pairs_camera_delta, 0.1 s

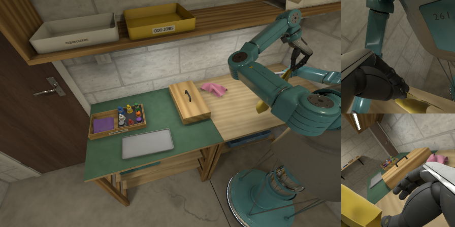R 648 -178 982, -46 80 -39, -87 -32 36, 44, tips 15 17 124, 21 76 125, 4 77 126. L 589 -219 741, 4 72 69, -93 -22 28, 0, tips 12 -45 125, 22 -49 125, 3 -52 127. Base. Camera 1609, -6 -66 -75

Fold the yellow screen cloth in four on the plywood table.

R: position x=-2 y=+0 z=+0 rotation rx=+0.1 ry=-0.7 rz=+0.0 grip=+1 thumb thumb_x=+0 thumb_y=-1 thumb_z=+0 index index_x=+0 index_y=-1 index_z=+0 middle middle_x=+0 middle_y=+1 middle_z=+0 | L: position x=+2 y=+2 z=-2 rotation rx=+1.1 ry=+1.8 rz=+2.4 thumb thumb_x=+6 thumb_y=-25 thumb_z=-11 index index_x=-2 index_y=+17 index_z=-8 middle middle_x=+2 middle_y=+12 middle_z=-6 | base forward=+0 left=+0 turn_left=+0.0
